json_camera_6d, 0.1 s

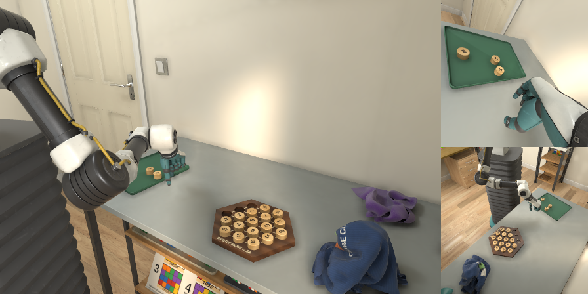R -180 108 1041, 1 92 40, 2 -40 92, 29, tips 15 16 125, 15 77 126, 6 44 74, -10 40 66, -21 39 59. Base. Camera 1359, -1 -92 -40
{"arm": {"position": [-0.180, 0.108, 1.041], "rotation": [-1.000, 0.006, 0.020, 0.016, -0.397, 0.918], "gripper": 0.029, "thumb": [0.015, 0.016, 0.125], "index": [0.015, 0.077, 0.126], "middle": [0.006, 0.044, 0.074], "ring": [-0.010, 0.040, 0.066], "little": [-0.021, 0.039, 0.059]}, "base": [0.000, 0.000, 0.000]}

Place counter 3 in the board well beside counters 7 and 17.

{"arm": {"position": [-0.230, 0.100, 1.061], "rotation": [-0.970, 0.108, -0.218, -0.243, -0.383, 0.891], "gripper": 0.029, "thumb": [0.015, 0.016, 0.125], "index": [0.015, 0.077, 0.126], "middle": [0.006, 0.044, 0.074], "ring": [-0.010, 0.040, 0.066], "little": [-0.022, 0.039, 0.059]}, "base": [0.000, 0.000, 0.000]}
